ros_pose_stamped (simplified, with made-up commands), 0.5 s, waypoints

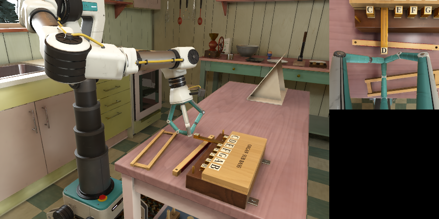R 540 -44 29, 28 -1 -96, -52 -84 -14, 0, tips 0 -6 168, 5 3 168, -5 3 168. Base. Camera 804 -779 438, -42 84 -35, 89 45 1
pose: {position: {x: 0.5405, y: -0.0436, z: 0.0294}, orientation: {x: -0.950, y: 0.278, z: -0.139, w: 0.035}}
gripper: {position: 0.0000}
thumb: {thumb_x: 0.0000, thumb_y: -0.0056, thumb_z: 0.1677}
index: {index_x: 0.0054, index_y: 0.0032, index_z: 0.1679}
middle: {middle_x: -0.0052, middle_y: 0.0027, middle_z: 0.1682}
base: {forward: 0.0000, left: 0.0000, turn_left: 0.000}

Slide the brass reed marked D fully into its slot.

pose: {position: {x: 0.6006, y: -0.0463, z: 0.0298}, orientation: {x: -0.950, y: 0.278, z: -0.139, w: 0.035}}
thumb: {thumb_x: 0.0000, thumb_y: 0.0022, thumb_z: 0.1623}
index: {index_x: -0.0044, index_y: -0.0028, index_z: 0.1617}
middle: {middle_x: 0.0053, middle_y: -0.0027, middle_z: 0.1612}
base: {forward: 0.0000, left: 0.0001, turn_left: 0.000}
